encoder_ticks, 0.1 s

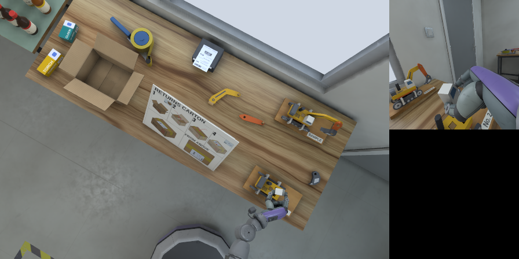R joints -1 72 17 97 34 -31, 716 -87 177, 80 3 -60, 22 -94 25, 14, tips 15 23 122, 15 72 123, 7 32 69, -8 29 65, -17 31 57. Torso joints 694. Base. Camera 702 304 1416, 10 4 -99, 40 -92 1
2040,2863,17,3148,2434,1692,14,15,23,122,15,72,123,7,32,69,-8,29,65,-17,31,57,694,0,0,2048

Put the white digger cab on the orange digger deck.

2014,2856,24,3209,2536,1781,0,16,34,119,16,61,121,7,32,69,-8,29,64,-16,31,57,694,0,0,2048
